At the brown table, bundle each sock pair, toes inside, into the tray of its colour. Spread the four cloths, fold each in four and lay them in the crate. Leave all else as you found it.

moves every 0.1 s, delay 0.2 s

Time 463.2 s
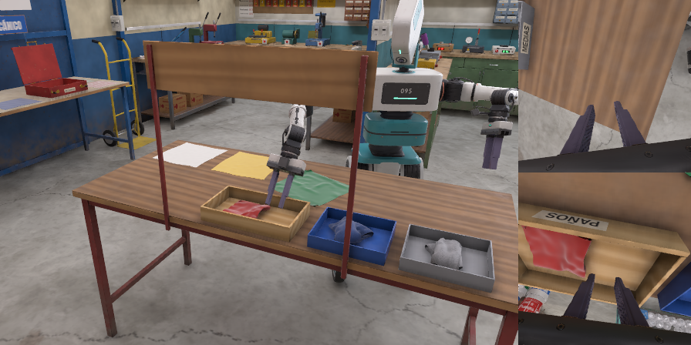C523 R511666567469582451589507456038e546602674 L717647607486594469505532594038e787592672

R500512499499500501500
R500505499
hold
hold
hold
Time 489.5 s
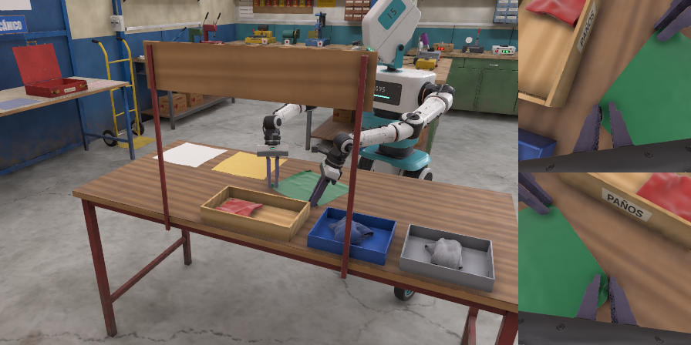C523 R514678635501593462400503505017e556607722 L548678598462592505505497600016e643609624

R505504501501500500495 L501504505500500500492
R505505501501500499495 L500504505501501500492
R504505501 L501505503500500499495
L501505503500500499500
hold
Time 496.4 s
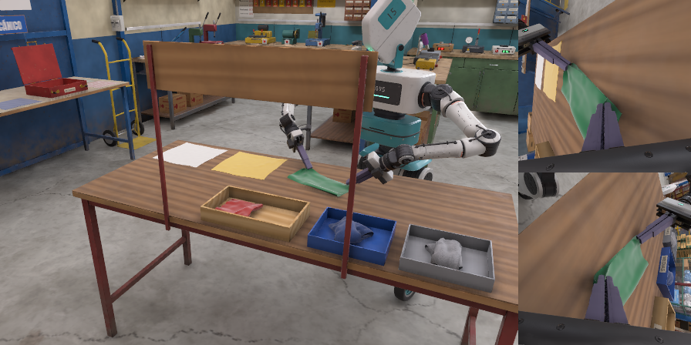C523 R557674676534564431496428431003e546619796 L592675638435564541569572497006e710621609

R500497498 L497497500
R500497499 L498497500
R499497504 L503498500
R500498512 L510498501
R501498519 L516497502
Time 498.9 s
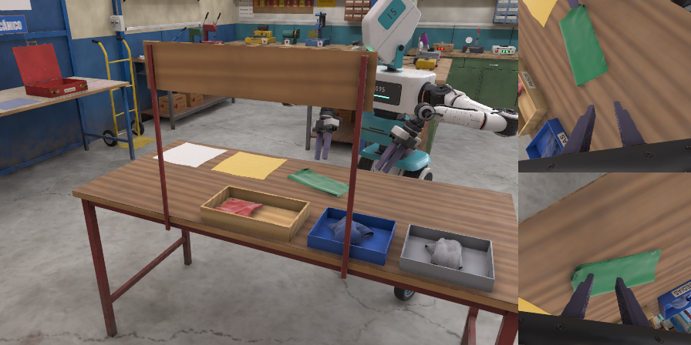C523 R568661671481585452551466421042e540612766 L617651615452588500578543545037e724602608

R504500474506496513500 L501494490500489494500e483499494
R503499475506496512500 L500495492499491494500
R502499478505496511500 L500497493499492495500
R502499483503497508500 L500498495500494497500
R502500488502498505503 L500499497500496498500
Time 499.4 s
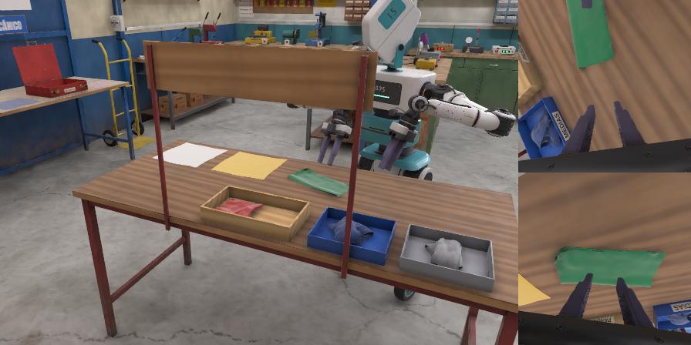C523 R570661657464585461563491423046e545608741 L618647610463593490573535559037e715602606

R500499494501499503500
hold
R500500500 L499500500500500499500
hold
hold
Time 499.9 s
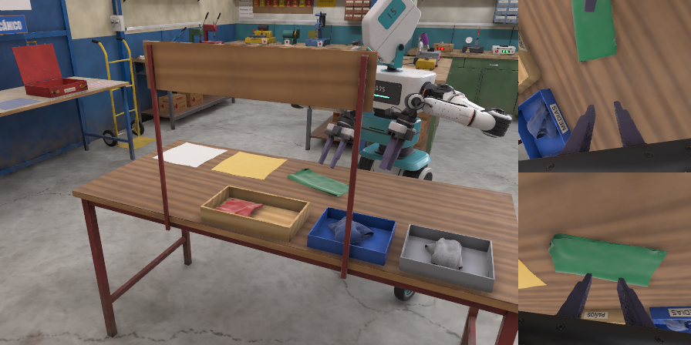C523 R570660652458583463566501425049e548606733 L618647608467594488570533564037e712602605

hold
R497502498
R493504495
R490507493
R488509492
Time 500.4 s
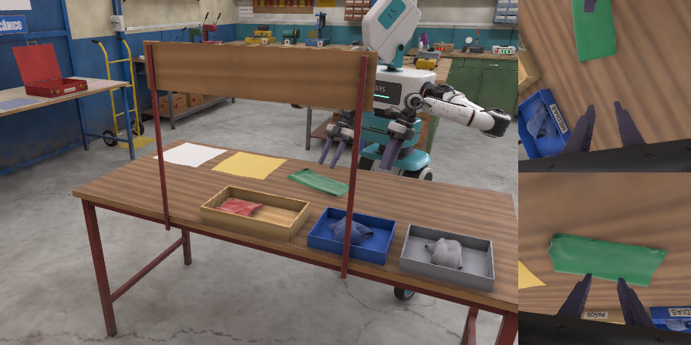C523 R569661651458583463566500425049e548606733 L618647608468594488570532564037e711602604

R487512491
R487514491
R491516494500500499500
R495517496
R498516498
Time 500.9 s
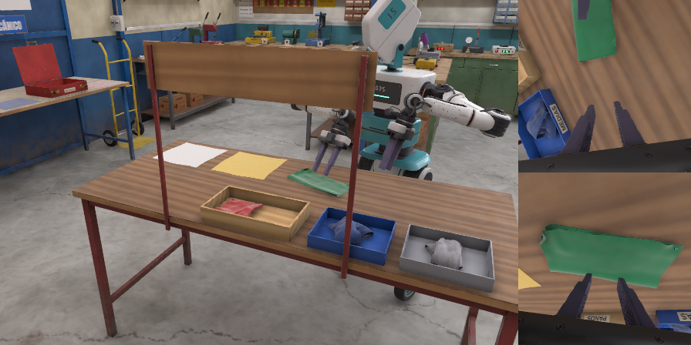C523 R562667647458583463566500425049e548608734 L618647608468594488570532564037e711602605

R500515499
R500512500
R500508500
R500504500
hold
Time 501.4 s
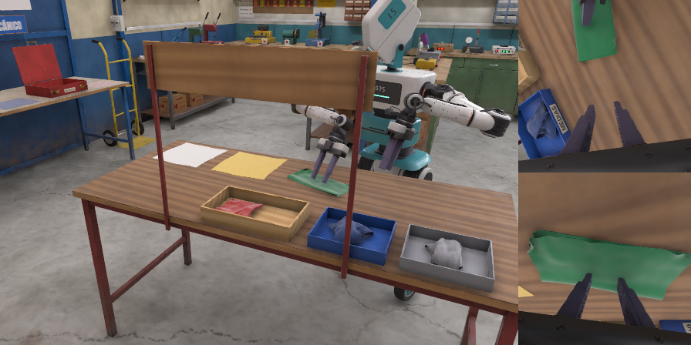C523 R561675646458583463566500425049e549613734 L618647608468594488570532564037e711602605

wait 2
R500502501
R500503501
R500503500
R500503499
hold
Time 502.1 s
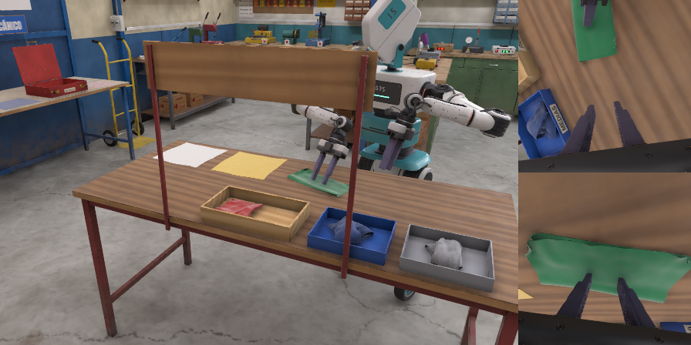C523 R561677646458583463566500425049e549613734 L618647608468594488570532564037e711602605

R500502500500499500493
R500503500
R500503500500500500500
hold
R500503501500500500495
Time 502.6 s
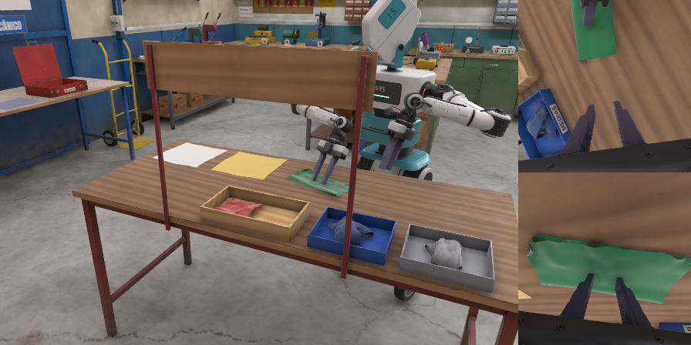C523 R561677646458583463567500425042e549614734 L618647608468594488570532564037e711602605

hold
R500504500501500499494
hold
R500504500500500500495 L500500499
R500503501500500500500
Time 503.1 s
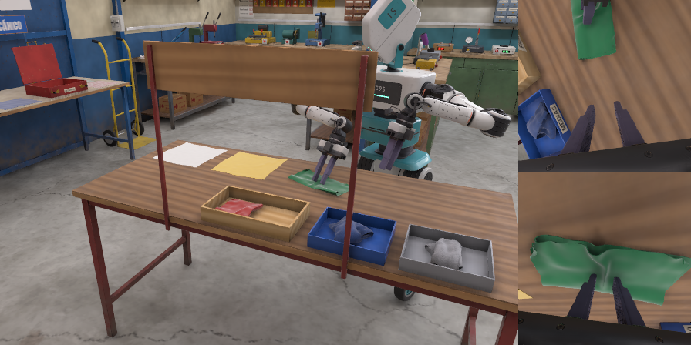C523 R561677646458583463566500425032e549614734 L618647608468594488570532564037e711602605

R500503501501500499494
L500500500
R500504500500500500495
hold
R500503501500500500494
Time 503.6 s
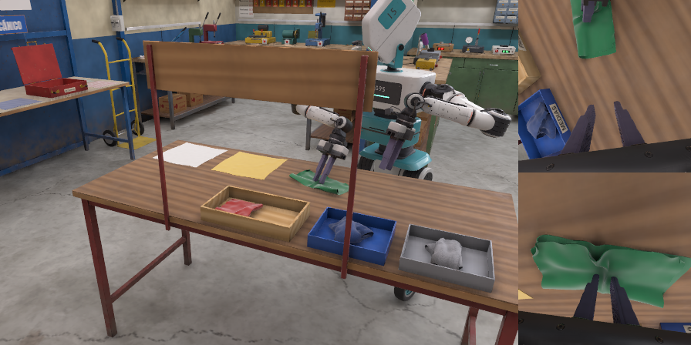C523 R561677646458583463566500425018e549614734 L618647608468594488570532564037e711602605

hold
R501503500501500499494
R501503500501500499494
R500503500500500500495
hold
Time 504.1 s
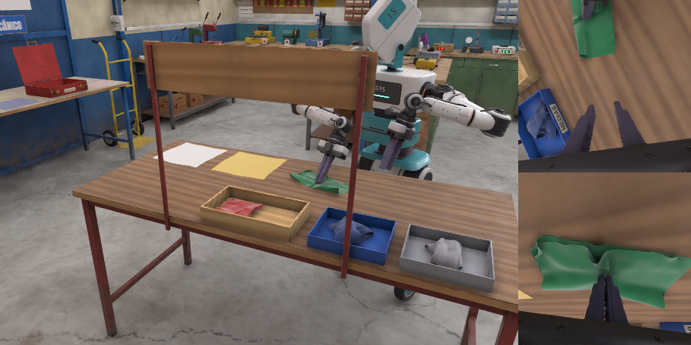C523 R561677646458583463566500425003e549614734 L618647608468594488570532564037e711602605

hold
hold
R500504500501500499500
hold
hold
hold
